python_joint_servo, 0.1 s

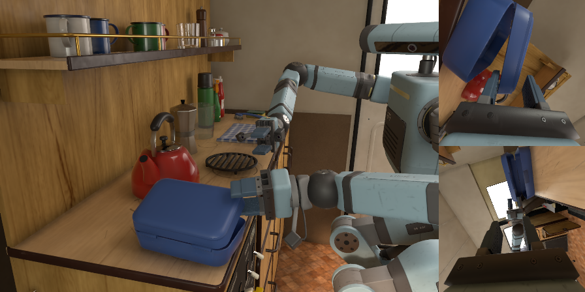R joints 99 5 -109 97 -44 -16 -121, 523 250 933, 18 98 -10, -10 -8 -99, 40. L joints 78 99 -93 129 -10 -42 34, 515 556 906, 97 20 -14, 5 42 91, 44. Torso joints 97. Camera 381 1182 1212, 25 -92 -29, -96 -27 0
right.servo_j([1.736, 0.079, -1.894, 1.685, -0.769, -0.277, -2.117])
right.gripper.move(0.040)
left.servo_j([1.361, 1.734, -1.624, 2.255, -0.176, -0.732, 0.585])
left.gripper.move(0.044)
torso.move(0.097)

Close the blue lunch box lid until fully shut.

left.servo_j([1.324, 1.712, -1.664, 2.273, -0.340, -0.816, 0.561])
